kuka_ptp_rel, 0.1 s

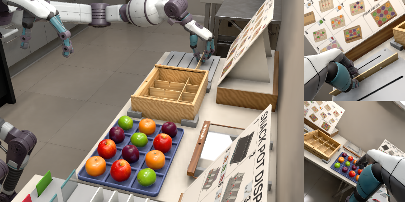R joints 145 58 -72 133 84 -98 73, 576 -172 1101, 0 0 -100, 100 0 0, 119, tips 21 -14 152, 30 130 154, 6 130 155. L joints 97 56 -48 82 59 -66 19, 915 475 842, 6 0 -100, -100 0 -6, 1, tips 21 -47 154, 34 -68 155, 9 -68 155. Torso joints 271. Base. Camera 1154 -966 1459, -27 82 -50, 95 31 -1

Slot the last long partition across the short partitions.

L: PTP_REL {A1 0.42, A2 -0.02, A3 0.17, A4 0.07, A5 0.10, A6 -0.58, A7 -0.07}
L: GRIP(0.0)
L: SET_thumb({thumb_x 0.5, thumb_y -2.8, thumb_z -1.7})
